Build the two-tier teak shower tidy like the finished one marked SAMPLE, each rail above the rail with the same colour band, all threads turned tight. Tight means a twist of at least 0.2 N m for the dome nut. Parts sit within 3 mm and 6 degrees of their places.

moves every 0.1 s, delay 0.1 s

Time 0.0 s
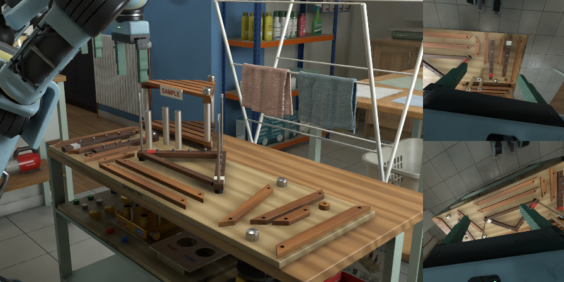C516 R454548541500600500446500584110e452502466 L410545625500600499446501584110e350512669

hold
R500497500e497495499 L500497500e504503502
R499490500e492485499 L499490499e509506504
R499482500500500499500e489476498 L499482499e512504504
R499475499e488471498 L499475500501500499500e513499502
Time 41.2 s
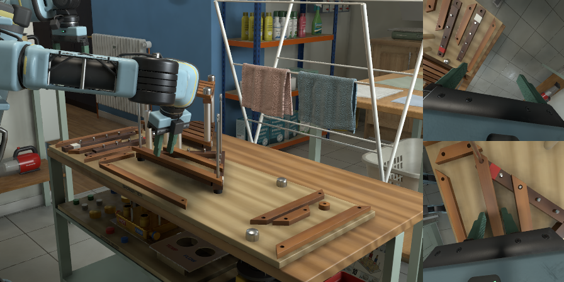C516 R464608589478595521573501569036e471542500 L383560671500600500411500546110e307520680

R500438500
R500435500e500467499
R499437500e499467501
R499443500e498472503
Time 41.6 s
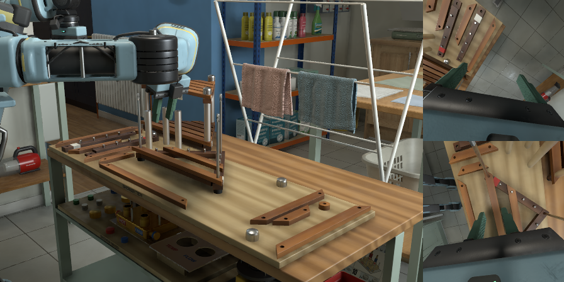C516 R464582589479595521573501569036e472529499 L382560671500600500411500546110e307520680

R500459500e498481503
R500470501
R500487500
R500496500
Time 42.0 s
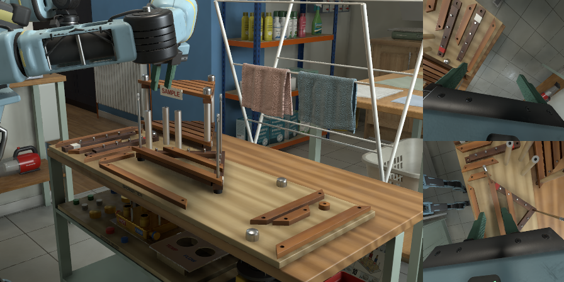C516 R464562589479596521573501569036e471520500 L382560671500600500411500546110e307520679

hold
hold
B500500501
B500500510
B500500526
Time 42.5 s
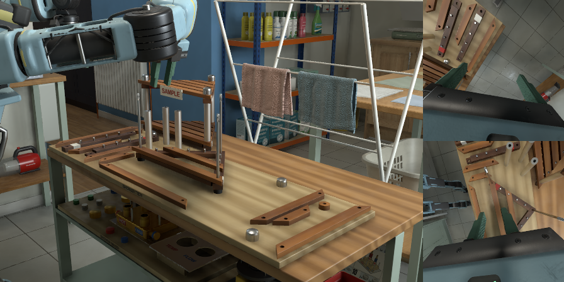C516 R464561589479596521572501569036e471519500 L382560671500600500411500546110e307520679

B500500544
B500500556
B500500561
B500500559
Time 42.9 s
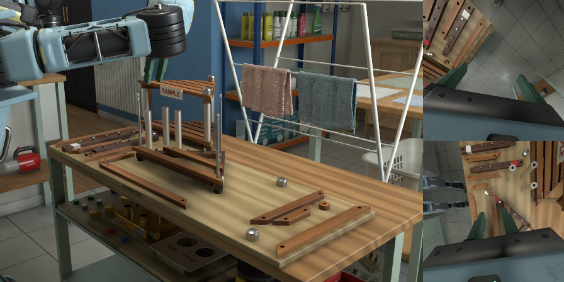C516 R455561605476596517562501579036e475519515 L363560675500600500406500533110e291520674

B500500549
B500500537
R501500500 B500500518
hold
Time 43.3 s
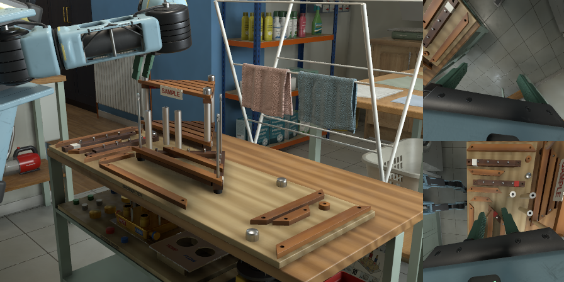C516 R445561619474596514551501586036e477519535 L344560676500600500402500520110e271520664

hold
hold
hold
hold
R509500493501508501500
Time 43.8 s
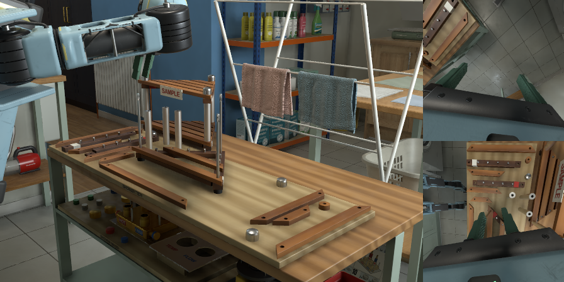C516 R446561619474596514551501586036e477519536 L345560676500600500402500520110e270520663

R520500485502517502500
R532500477503526503500
R541501470504533504500
R547503466505537504500
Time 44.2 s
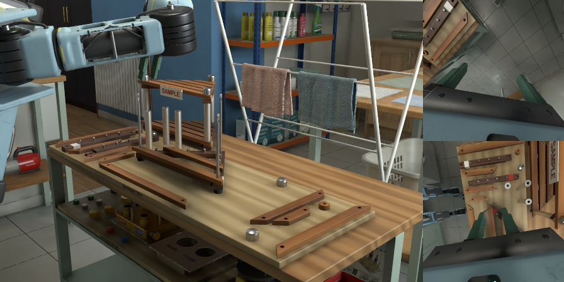C516 R454561614476594523570500572036e481520525 L344560676500600500402500520110e270520663

R550504463506539503500
R552505462506539502500e500505439
R553507461506538501500e495504444
R554508460506538500500e492508450
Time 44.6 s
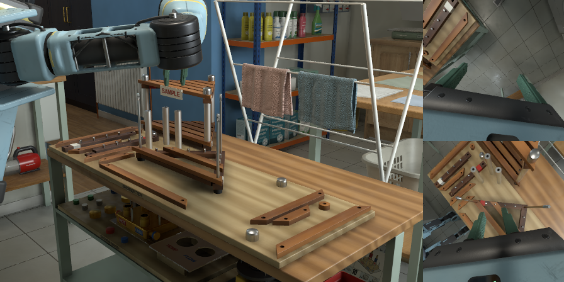C516 R476563598491591541598500522036e483523498 L345560676500600500402500520110e270520663

R556508459506539499500e489506453
R556512458505538498500
R556510457506537497500
R556512456505538497500
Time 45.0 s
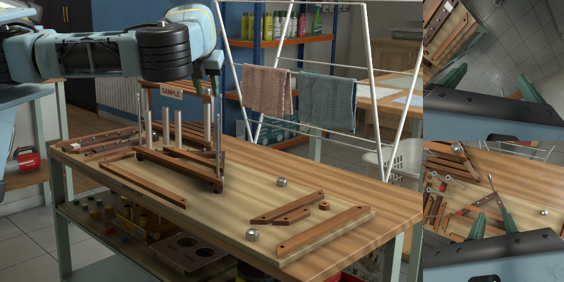C516 R500566581519586548593499464036e479526478 L344560676500600500402500520110e270519663

R556510455504538496500
R556511454504538495500
R554512455503537494500
R552516455502537494500
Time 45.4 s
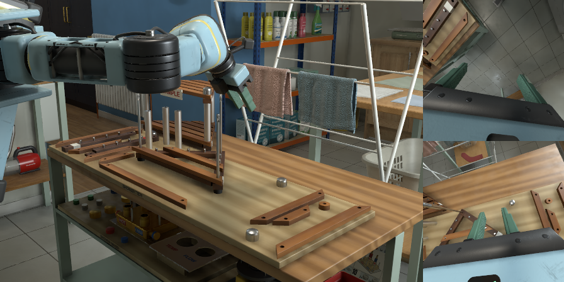C516 R525572561548581535559500419036e475529468 L344560676500600500402500520110e270520663

R550522456502537494500
R546530459501536494500e507504514
R544537460500535494500e510505522
R540541463499533494500
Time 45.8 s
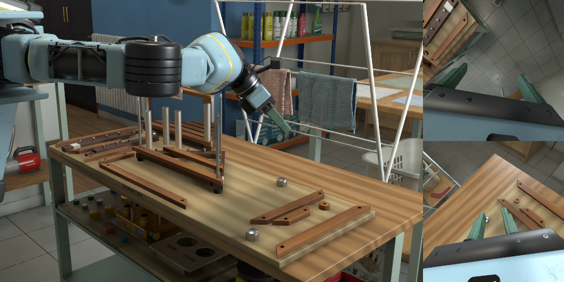C516 R547581542566575505507500400036e476531470 L344560676500600500402500520110e270520663

R536545465498532495500
R530542470498528496500
R524536475498523496500
R515528484498515497500
